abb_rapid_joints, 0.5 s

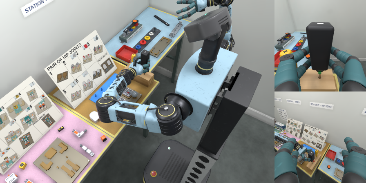R joints -3 51 75 141 -72 90 -89, 328 -329 520, 84 45 -29, 49 -87 7, 112, tips 19 -66 131, 19 66 131, -19 66 131, -19 -66 131. L joints 73 15 -106 83 14 19 146, 439 -194 185, 1 -98 -21, -100 -1 0, 35, tips 19 25 130, 19 -26 130, -19 -26 131, -19 25 130. Torso joints 751. Base. Camera -69 662 1155, 34 -52 -79, -84 -55 0
T_ROB_R: MoveAbsJ [-2.5,51.5,75.1,140.7,-71.7,90.1,-88.7], vmax, fine, tool0;
T_ROB_R: g_MoveTo 111.7;
T_ROB_R: Set_thumb [18.6,-65.9,131.2];
T_ROB_R: Set_index [18.6,65.7,131.2];
T_ROB_R: Set_middle [-18.6,65.7,131.2];
T_ROB_R: Set_ring [-18.6,-65.7,131.2];
T_ROB_L: MoveAbsJ [72.8,15.3,-106.0,82.9,13.7,18.8,146.3], vmax, fine, tool0;
T_ROB_L: g_MoveTo 35.0;
T_ROB_L: Set_thumb [18.6,25.1,129.7];
T_ROB_L: Set_index [18.6,-26.2,130.4];
T_ROB_L: Set_middle [-18.6,-26.3,130.7];
T_ROB_L: Set_ring [-18.6,25.1,130.3];
Set_torso [751.2];
Set_base [0.0,0.0,0.0];

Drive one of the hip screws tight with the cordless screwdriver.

T_ROB_R: MoveAbsJ [-2.5,51.6,75.1,140.8,-71.7,90.1,-88.6], vmax, fine, tool0;
T_ROB_L: MoveAbsJ [79.2,30.3,-106.5,98.6,15.0,16.1,147.5], vmax, fine, tool0;
T_ROB_L: g_MoveTo 20.1;
T_ROB_L: Set_thumb [18.6,-1.0,119.1];
T_ROB_L: Set_index [18.6,13.8,110.4];
T_ROB_L: Set_middle [-18.6,14.3,109.2];
T_ROB_L: Set_ring [-18.6,-12.9,111.3];
Set_base [-0.1,0.1,0.0];
